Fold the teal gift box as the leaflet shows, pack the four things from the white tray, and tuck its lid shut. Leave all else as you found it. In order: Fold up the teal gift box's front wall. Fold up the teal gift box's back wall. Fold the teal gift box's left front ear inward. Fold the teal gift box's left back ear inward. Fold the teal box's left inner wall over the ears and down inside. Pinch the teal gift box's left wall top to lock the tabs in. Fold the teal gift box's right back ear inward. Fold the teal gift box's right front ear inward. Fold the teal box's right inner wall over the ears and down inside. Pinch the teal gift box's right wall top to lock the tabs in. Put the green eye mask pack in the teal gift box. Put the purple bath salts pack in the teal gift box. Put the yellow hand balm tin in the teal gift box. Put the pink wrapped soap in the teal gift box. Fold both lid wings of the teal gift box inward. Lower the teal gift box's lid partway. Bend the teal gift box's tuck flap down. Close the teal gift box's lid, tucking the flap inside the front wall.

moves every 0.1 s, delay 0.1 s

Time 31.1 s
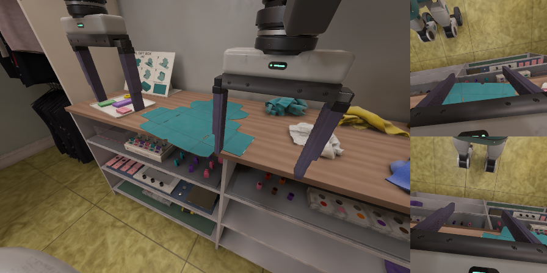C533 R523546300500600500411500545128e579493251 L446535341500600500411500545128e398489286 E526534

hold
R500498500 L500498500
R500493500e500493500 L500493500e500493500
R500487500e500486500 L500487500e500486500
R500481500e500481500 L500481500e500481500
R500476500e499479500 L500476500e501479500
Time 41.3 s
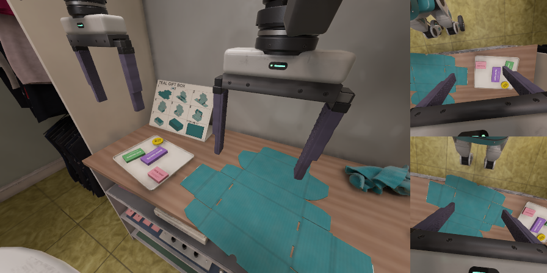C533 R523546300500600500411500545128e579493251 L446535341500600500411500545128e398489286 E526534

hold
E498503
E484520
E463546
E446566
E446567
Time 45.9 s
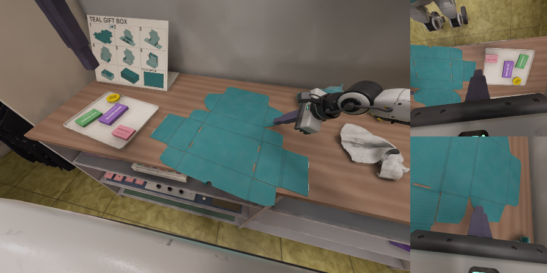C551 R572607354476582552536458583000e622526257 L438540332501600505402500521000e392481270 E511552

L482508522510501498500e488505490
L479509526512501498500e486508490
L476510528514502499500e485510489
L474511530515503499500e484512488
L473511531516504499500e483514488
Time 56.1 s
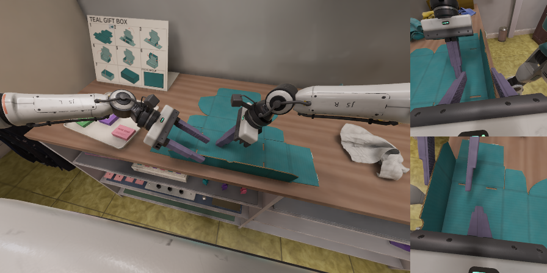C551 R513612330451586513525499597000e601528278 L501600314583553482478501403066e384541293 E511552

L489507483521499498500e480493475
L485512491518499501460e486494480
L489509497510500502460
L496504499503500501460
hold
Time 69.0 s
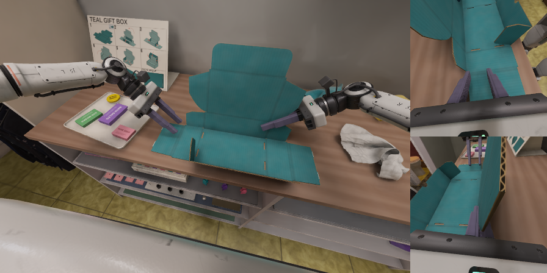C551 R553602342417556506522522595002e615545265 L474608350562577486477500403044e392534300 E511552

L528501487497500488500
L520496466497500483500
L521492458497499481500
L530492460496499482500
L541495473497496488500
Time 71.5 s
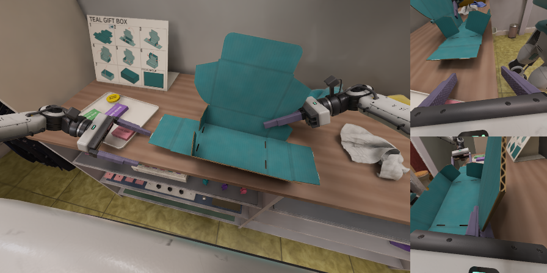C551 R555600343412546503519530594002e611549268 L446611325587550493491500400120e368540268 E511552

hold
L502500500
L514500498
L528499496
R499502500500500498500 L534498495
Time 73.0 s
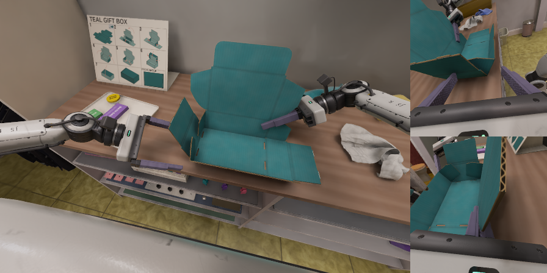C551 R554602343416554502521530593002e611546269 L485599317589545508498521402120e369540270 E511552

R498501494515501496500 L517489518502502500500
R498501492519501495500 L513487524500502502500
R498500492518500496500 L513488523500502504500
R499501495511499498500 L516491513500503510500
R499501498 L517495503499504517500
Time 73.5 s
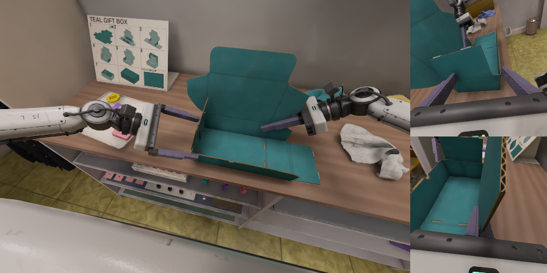C551 R553602340420557518523503597002e621545257 L495593324588546509496526403121e375540281 E511552

L515502499500504521500e527462533
R497501499e499495502 L513509499502503524500e534459534
Re499495503 L510514498502503527500e543461535
L508517500500502529500e552461534
R494501499500499501500 L506520501498500532500e567462533
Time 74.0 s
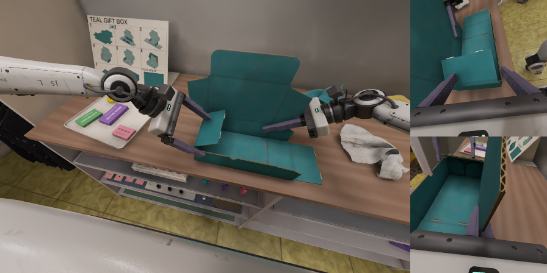C551 R554602340421558519523500597002e622544256 L502594325564577506482523404120e391521298 E511552

L505522501498497534500
L504526501499496535500
L501529501498496533500
L497530501497498525500
L491528501496499515500
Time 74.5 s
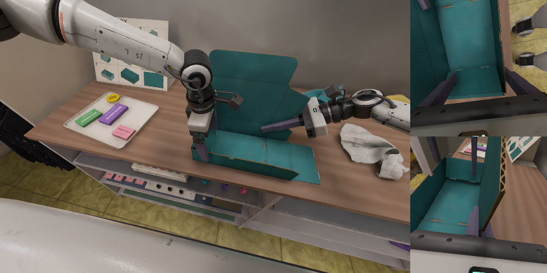C551 R553602340420557519523500597003e622544256 L505605326507600505476507403121e432506311 E511552

L482518504497499508500
L474509507500499504500
L466505508
L462506508500497505500
L466507507e490498499
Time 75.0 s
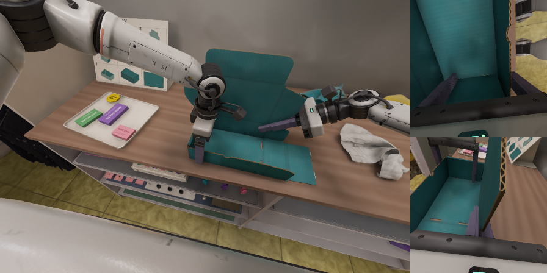C551 R550602340420557520525500597003e622544256 L499612327496600503473502404120e436510313 E511552

L475508505
L490506501498492505500
L504503497498492504500
L513500495498493503500
L516499494499494501500
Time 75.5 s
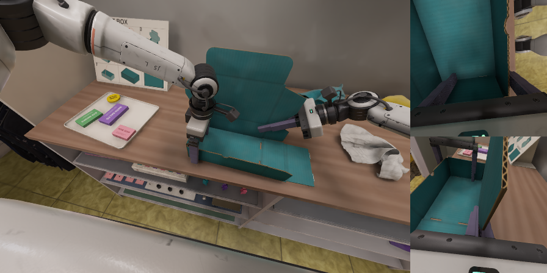C551 R551602340420556520524500597003e622544256 L497613327494600503473501404120e438510312 E511552

L512498496499496500500
hold
hold
hold
L494500499500514500500
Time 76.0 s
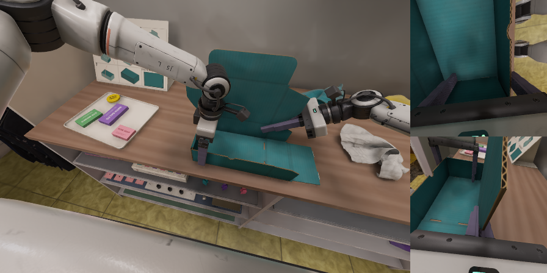C551 R553602340420557519523500597002e622544256 L501612325493600502477500403121e440510313 E511552

L488499498500529500460
L485500500500534501460
L487500504501535501460e487498498
L491501508501535502500
L496500512501534502460
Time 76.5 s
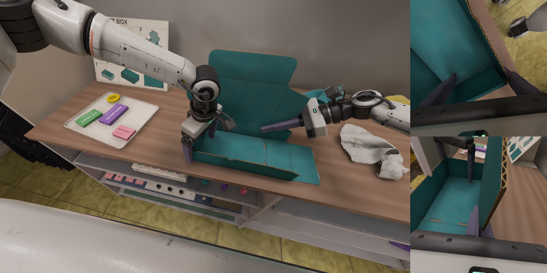C551 R553602340420557519523500597002e622544256 L496612326494600506434500425114e434510312 E511552

L499500512501534502460
L500501511502534501460
L501502508502534501460
L503501506502534500460e495501500
L504501504501534500468e494502500
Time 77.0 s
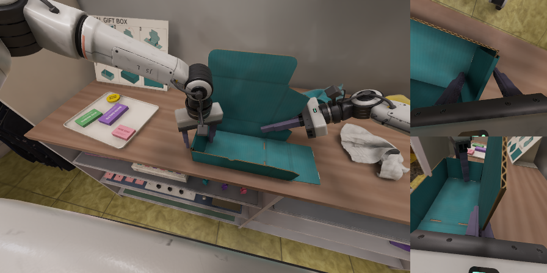C551 R552601339420557518523500597002e622544256 L495612331498599512402500480066e430512312 E511552

L503501504501532500460e494504500
L502501503501520499460
L500501501500507498500
hold
hold
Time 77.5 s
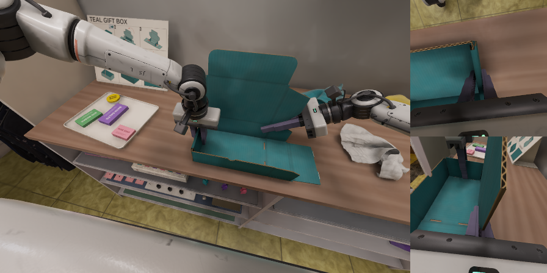C551 R553602339420557518523501597002e622544256 L496612333505599513403502524014e426513312 E511552

L502500499500500498500
L501500500499500495500
L500500500499501494500
L499500500499501493500
L496500501499501495500
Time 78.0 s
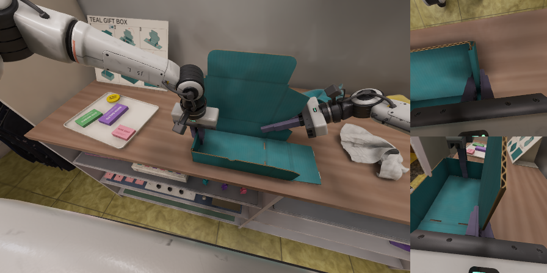C551 R552601339420557518523501597002e622544256 L495613333505599513403501523009e425513312 E511552

L492501502500501498500
L489501502501501501500
L486501503501500504500
L483502503502500506500
L481503503502500508500
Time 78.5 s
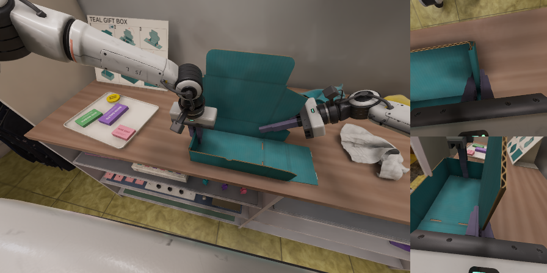C551 R551602339419556519523501597002e622544256 L493612334503599513403499524008e425513312 E511552

L482504503502499508500
L485505502502499507524
L492504501502499505500
L499503499501499503500
L506502498500499500500
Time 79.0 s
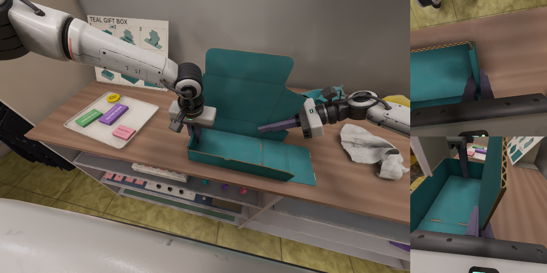C551 R550602339419556519523501597003e622544257 L492612334502599514403498525008e425513312 E511552

L511500497500499498500
L509499498
hold
L500500500500500500500
hold
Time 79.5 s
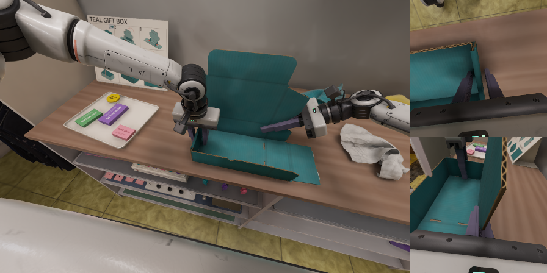C551 R552602339420557518523501597002e622544256 L495612333503599513403500524032e426513312 E511552

hold
hold
L499479496500500500508e496486495
L498459492500499500500e491475490
L497455491500495500500
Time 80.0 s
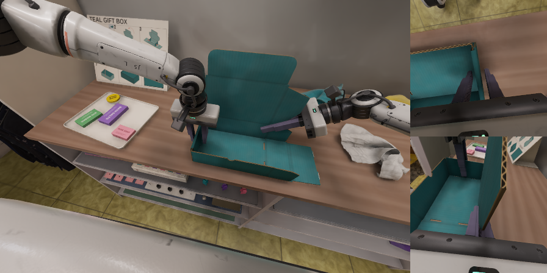C551 R552602339420557518523501597002e622544256 L495606332504599514403501524032e425511311 E511552

L497463493499489500540
L498478496498478499540
L500491498497469499523
L500498500496465499500e509493499
L500499501497465498500
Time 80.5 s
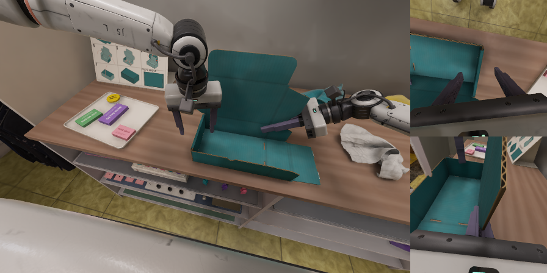C551 R552602339420557518523501597002e622544256 L494592329500599511401502486085e423502308 E511552

L501499500497465498500
L501500500497465498500
L501501500497464498500
L500501500497464498500e505496499
L501501500497465498500
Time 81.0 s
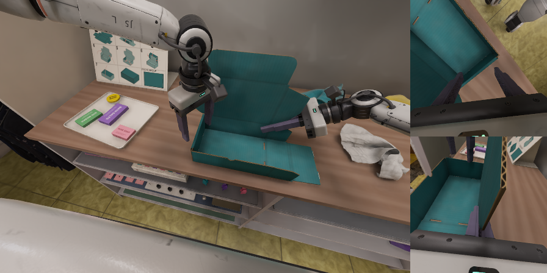C551 R552602339420557518523501597002e622544256 L494592329499600505432502426085e427500307 E511552

L501501500497466498500
L501506500498473499500
L501511501499481499500
L500515500499490499500
L500518500
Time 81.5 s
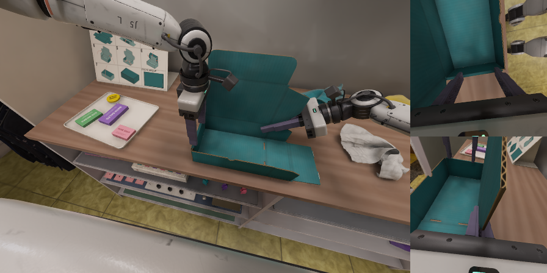C551 R552602340420557518523500597002e622544256 L494594329500600500476500403085e428500308 E511552

L500519500
L500516500
L500499500e502495497
L500482500
L500480500
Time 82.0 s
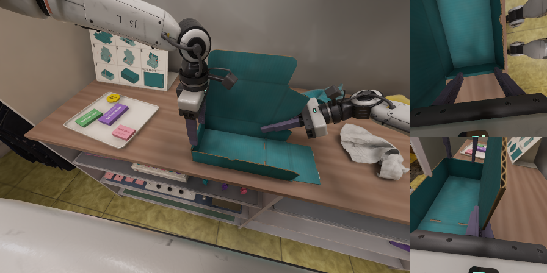C551 R552601339420557518523501597002e622544256 L494593329500600499476499403085e428499307 E511552

L500490500
hold
hold
hold
R500501501500500499527 L502502487497500486460
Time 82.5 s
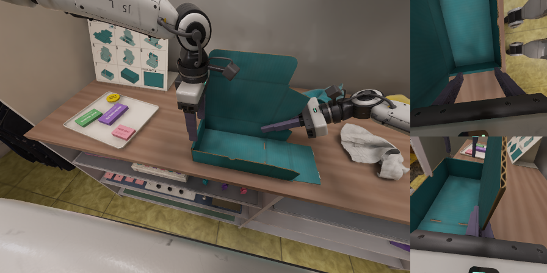C551 R552601339420557518523500597002e622544256 L494589329500600500477500403085e427497306 E511552

L505504474495501472460
L504503469494501466460
R500501500 L506502469494501467500
L513510471494500471500e452540483
L520519475495500476470e474535492
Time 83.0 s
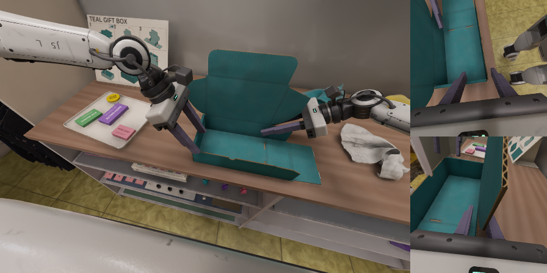C551 R553602339420557518522500597029e622544256 L497590315549587491477503403055e398510300 E511552

L527530483497500486500
L530535491499500496460
L520524496500500500460
L507508498500500500479
hold
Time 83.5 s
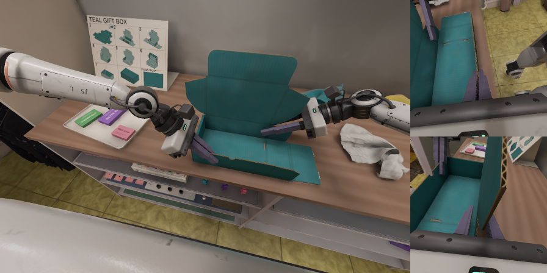C551 R552602339420557518523500597029e622544256 L509604308563577488477504403003e399522303 E511552

hold
hold
R519506494500500502500
R538512487501501504500
R546515484501501506500
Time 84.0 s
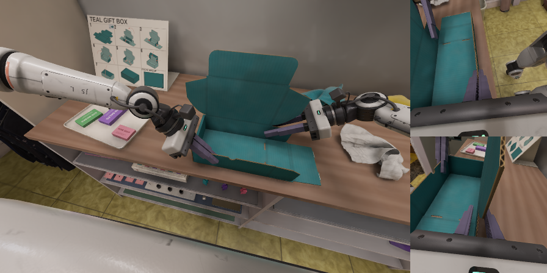C551 R558604338419556519523500597029e623545255 L509604308563577488477503403003e399522304 E511552

R540513483501500505500 L500501501
R517508474501500503500
R493503465
R472500468
R459499478500500501500e506494487
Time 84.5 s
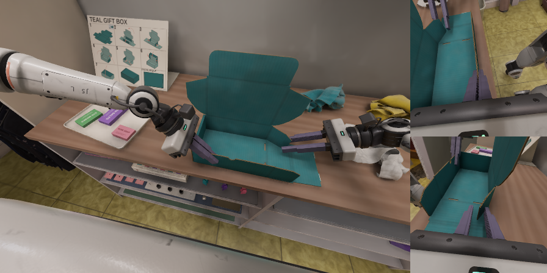C551 R567608324416550521524500597030e629548241 L509604308563577487476503403003e399522304 E511552

R454499495500504501500
R455500512499510500500
R463501529499516500500
R473501537500518500500
R486500527501512500500
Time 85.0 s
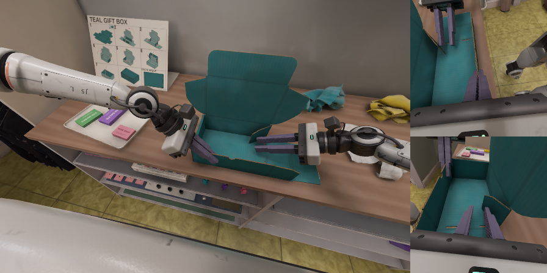C551 R544608331422550538544501590029e629547243 L509604309563577488478503403003e399522304 E511552

R500499508501503500515
R524499491500492500500
R545497479500483500500
R555496472500483500500
R553498466500487501500e508494481
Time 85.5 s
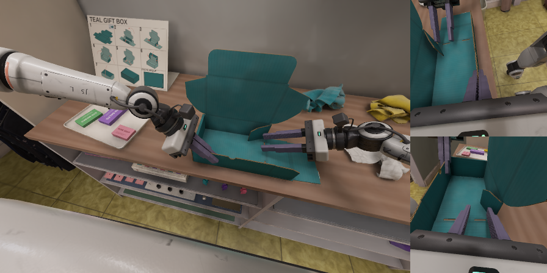C551 R555607327418550528532500595044e629548241 L509604309563577488477504403003e399522303 E511552

R549500462500492500500
R543501458500497500500
R527502453
R507502453
R484502468
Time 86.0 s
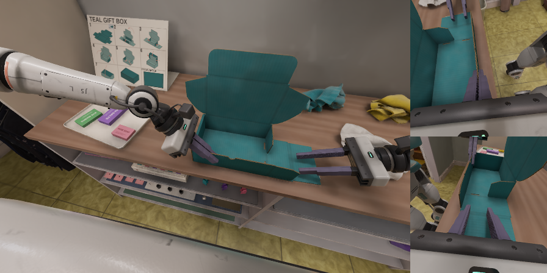C551 R576607304416550521524500597044e634544224 L509604309563577488477504403003e399522303 E511552

R470502488
R473502514
R482500535
R480499543e492509542
R472498540500499500500e490506541
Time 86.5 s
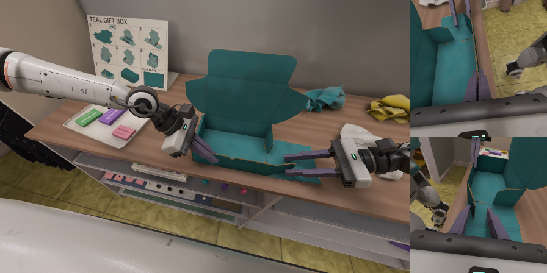C551 R564608308416550520523500597044e634545224 L509604309563577488478503403003e399522304 E511552

R461499527500495500500
R454500512500491500500
R452501492501485500500
R457501478501482500500
R475501482500487500500
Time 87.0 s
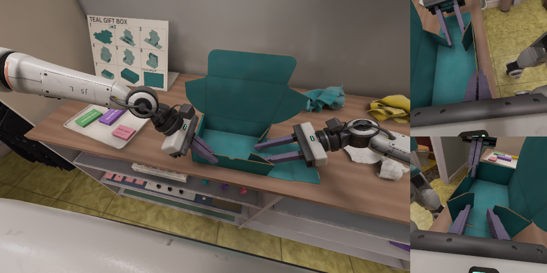C551 R541608315413550504505500600044e627549245 L509604309563577488477503403003e399522303 E511552

R496500493500497500500
R520496494500507500500
R543492491500514500500
R556491489500517501500e521483448
R556491490499517501536
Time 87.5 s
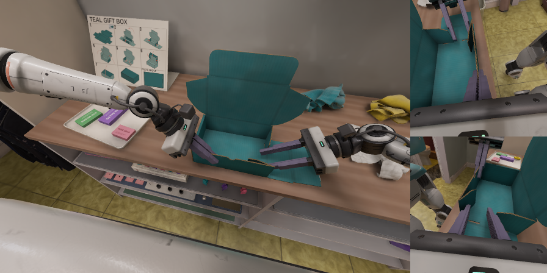C551 R550606309414550510512500599044e630548239 L509604308563577487476503403003e399522304 E511552

R555492491500514500500
R555495490500511500500
R555497490500508500500
R555498490499506500500
R554500489499506500500
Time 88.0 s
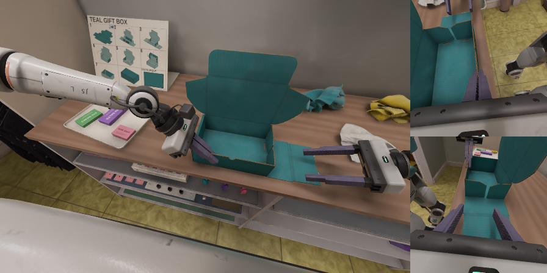C551 R583602303419550530535500594080e635540213 L509604308563577488477503403003e399522304 E511552

R549504487500505500500
R530517480500501500500 L499499500499500497500
R511528475500498500500 L498497501499500494500
R501521483 L497497501499500493500
R499508494 L497497501499500493500
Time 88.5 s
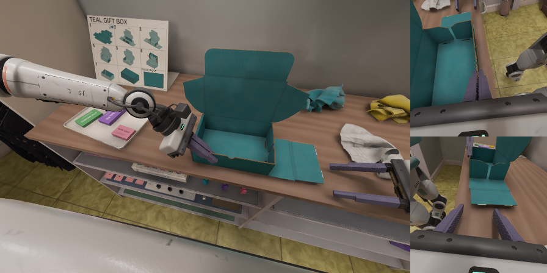C551 R597610293419550532537500593080e635539209 L508603309567573487477503403003e396524302 E511552

L498498501499500495500
hold
L500501501
hold
hold
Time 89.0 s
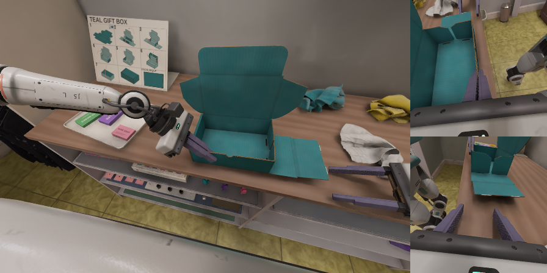C551 R597611293419550532537500593080e635540208 L508602309570570486477503403003e393528300 E511552

hold
R500500501
R499500501
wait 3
R486500502
R471500504 L500502500500500500500
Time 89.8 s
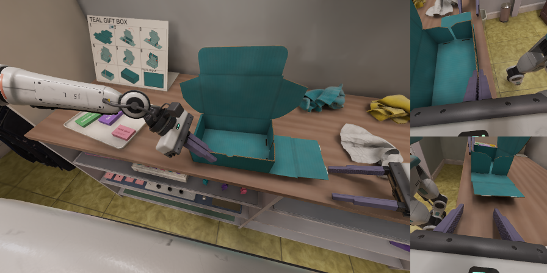C551 R596611293419550532537500593080e635540208 L508602309570570486477503403003e393528300 E511552

R465498504 L501503500502500502500
R466495504501500499500 L502505499504500504500
R469489505503500498500 L503506499504500505500
R468483506505500499500 L503505499504500505500e515482507
R468481507506502498500
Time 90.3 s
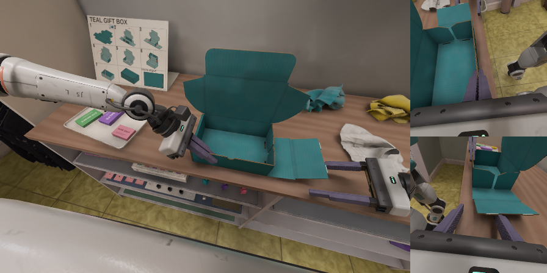C551 R578608296420550534537497593080e635539207 L508604308565576489477506403003e397523302 E511552

R464480506507502498500
R462483508509502499500
R464486509511502500500
R464489508511502500500
R465490508510502500500
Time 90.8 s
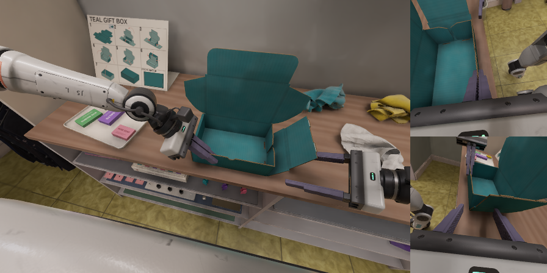C551 R560598300424546546542481589080e635537204 L508604308564576491477507403003e399520303 E511552

R476490508506500500500 L501501500499500500500
R489489509501499499500 L502501500498500500500
R495487511499498498500 L502501501498500500500
R494488510499498497500e502497513 L501501501498500500500
R489493506499497491500e501494518
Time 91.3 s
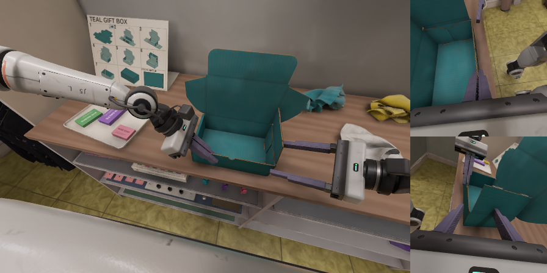C551 R551592305425545548541474588080e635539209 L509604309563577488477504403003e399521303 E511552

R485497504499496484500
R484504503496497480500 L501501500
R485509503493498478500
R489514503490499477500
R493517504486500475500
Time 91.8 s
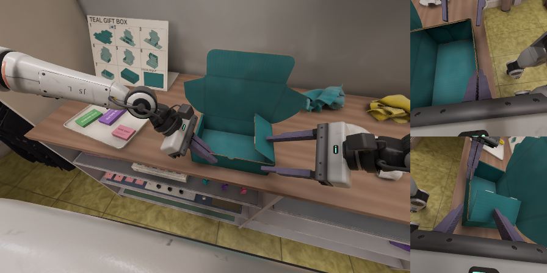C551 R544593307442571541528470591080e635535223 L508604309563577489478504402003e398521303 E511552

R495520504483502473500
R496521504481504471500e461477580
R496524503480505470500e448476579
R498528501481505471500
R502529499483503478500 L501501500
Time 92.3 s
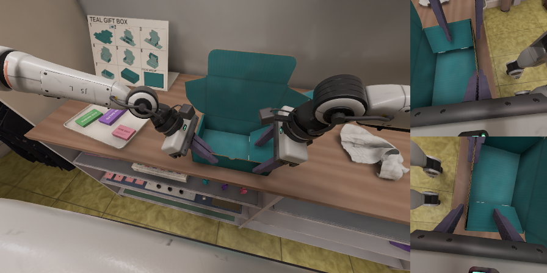C551 R541603309489598515522487597080e618525262 L509604309563577488477504403003e399521304 E511552

R507528497486501487515
R511518492491489494500
R513505488497475498495
R514499490500468499500
R514500496500466498500
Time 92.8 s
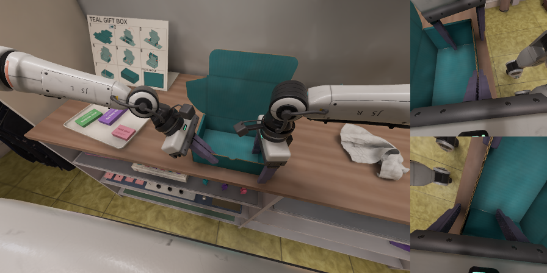C551 R545612306507600500498500600095e605526275 L509604308563577487476504403003e399521304 E511552

R514501504500465498500
R513501511500466498460e505496495
R511501515500466498460
R509500517501466498460
R506501515501466498460
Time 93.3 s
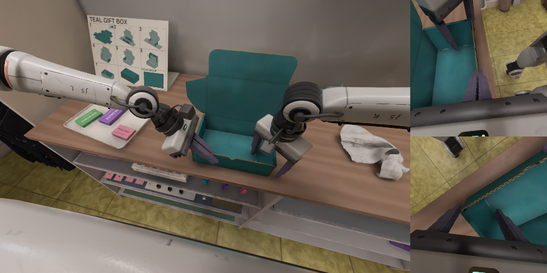C551 R552612311508599506437500578083e609525271 L509604308563577488477504403003e399521304 E511552

R503501514502466499462
R502501515502467499500
R502502514501468498490
R501502510501478499466
R501502504501492501500 L499501498499501500500
